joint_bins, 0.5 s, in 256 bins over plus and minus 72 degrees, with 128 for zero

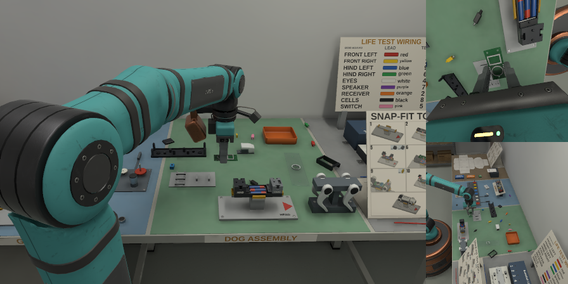R joints 6 -9 111 1 77 -113, 563 -53 133, 1 1 -100, -96 -29 -1, 31. Camera -208 -238 616, 84 24 -48, 27 -96 0

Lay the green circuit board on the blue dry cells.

147 125 133 128 127 108 64
